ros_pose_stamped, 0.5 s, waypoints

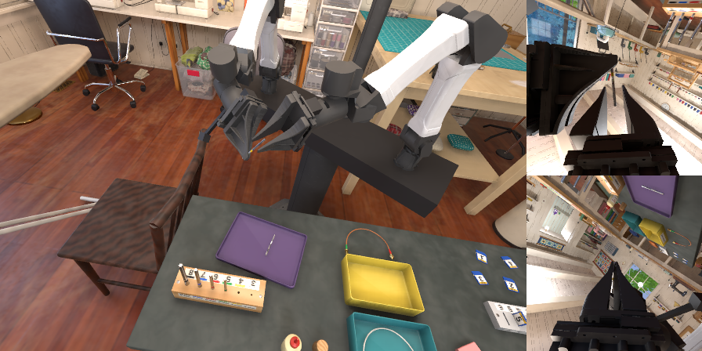R 529 42 187, 31 92 -25, -86 15 -49, 3. L 512 66 226, 96 -27 -9, 21 89 -40, 24. Camera 821 329 547, -55 -43 -72, -69 72 9
right_pose: {position: {x: 0.5291, y: 0.0419, z: 0.1875}, orientation: {x: -0.614, y: 0.499, z: 0.215, w: 0.574}}
right_gripper: {position: 0.0029}
left_pose: {position: {x: 0.5125, y: 0.0662, z: 0.2255}, orientation: {x: -0.049, y: 0.738, z: -0.226, w: 0.635}}
left_gripper: {position: 0.0244}

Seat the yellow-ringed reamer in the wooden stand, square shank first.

right_pose: {position: {x: 0.5289, y: 0.0419, z: 0.1871}, orientation: {x: -0.614, y: 0.499, z: 0.215, w: 0.573}}
right_gripper: {position: 0.0000}
left_pose: {position: {x: 0.5125, y: 0.0662, z: 0.2256}, orientation: {x: -0.049, y: 0.737, z: -0.226, w: 0.635}}
left_gripper: {position: 0.0000}
